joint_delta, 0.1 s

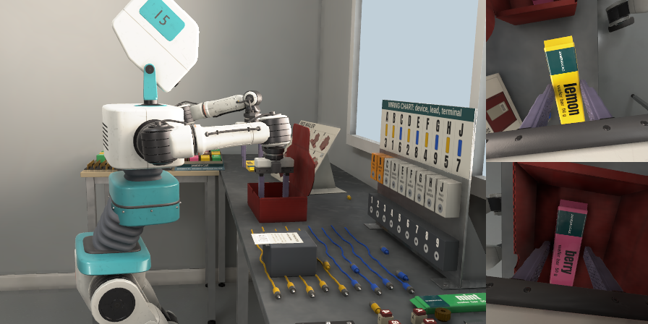R joints 96 8 -99 78 -83 84 -8, 484 4 24, 0 0 -100, 98 -22 0, 69. L joints 95 46 -79 86 -88 104 -61, 512 274 124, 0 0 -100, -98 21 0, 52. Torso joints 311. Base. Camera -187 -1462 444, 35 92 -16, 94 -35 1

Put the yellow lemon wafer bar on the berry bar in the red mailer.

R524501517500519525499500 L500501500502500500501497 B500500500
